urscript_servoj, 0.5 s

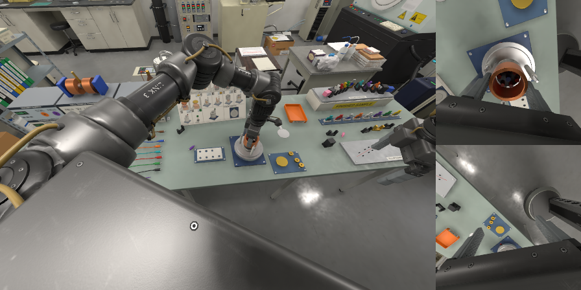R joints 130 39 -128 115 -68 22 -110, 480 -310 1181, 0 0 -100, -100 0 0, 110. L joints 93 1 -118 72 -64 12 -106, 573 57 976, 0 0 -100, -100 -1 0, 72. Torso joints 862. Base. Camera 116 29 1546, 51 23 -83, 41 -91 0
servoj([2.2652, 0.6863, -2.2312, 2.0085, -1.1852, 0.3913, -1.9208]) # right
rq_move(0) # right
servoj([1.6279, 0.0105, -2.0619, 1.2555, -1.1195, 0.2015, -1.8574]) # left
rq_move(89) # left
set_torso([0.862])
set_base([0.000, 0.000, 0.0000])

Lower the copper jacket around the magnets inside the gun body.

servoj([2.2657, 0.6872, -2.2311, 2.0102, -1.1852, 0.3906, -1.9200]) # right
servoj([1.6093, 0.0058, -2.0706, 1.2402, -1.1077, 0.1919, -1.8638]) # left
rq_move(108) # left
set_base([0.000, 0.000, -0.0001])
